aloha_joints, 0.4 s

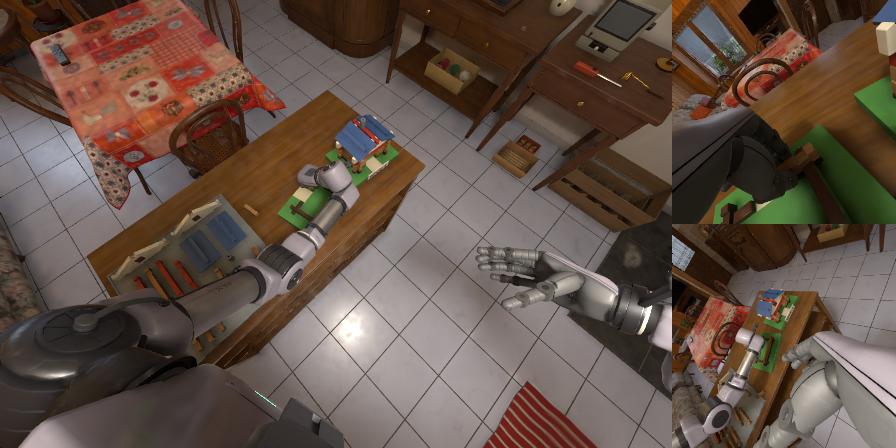R joints -35 128 120 12 36 167, 399 -174 427, -50 80 -33, 77 24 -59, 96, tips 15 -12 123, 26 105 124, 5 106 125, -16 106 122, -40 102 103. L joints 29 -5 49 -46 -79 94, 572 334 51, 1 7 -100, -13 -99 -7, 8, tips 15 -34 124, 21 -58 125, 5 -57 125, -12 -43 56, -28 -40 51. Torso joints 770. Base. Head 30 69. Camera 209 28 838, 32 18 -93, 50 -87 0
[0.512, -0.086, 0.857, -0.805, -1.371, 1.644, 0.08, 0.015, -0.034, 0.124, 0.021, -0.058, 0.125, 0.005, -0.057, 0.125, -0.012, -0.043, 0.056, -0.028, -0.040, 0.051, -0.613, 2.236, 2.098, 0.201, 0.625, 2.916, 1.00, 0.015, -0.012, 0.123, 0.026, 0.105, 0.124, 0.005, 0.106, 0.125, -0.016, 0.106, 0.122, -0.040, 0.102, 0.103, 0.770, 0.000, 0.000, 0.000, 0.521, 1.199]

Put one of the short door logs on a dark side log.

[0.513, -0.085, 0.854, -0.801, -1.369, 1.636, 0.11, 0.015, -0.033, 0.124, 0.021, -0.059, 0.125, 0.005, -0.058, 0.125, -0.012, -0.043, 0.056, -0.028, -0.040, 0.051, -0.613, 2.236, 2.097, 0.201, 0.625, 2.917, 1.00, 0.015, -0.012, 0.123, 0.026, 0.105, 0.124, 0.005, 0.106, 0.125, -0.016, 0.106, 0.122, -0.040, 0.102, 0.103, 0.770, 0.000, 0.000, 0.000, 0.521, 1.199]
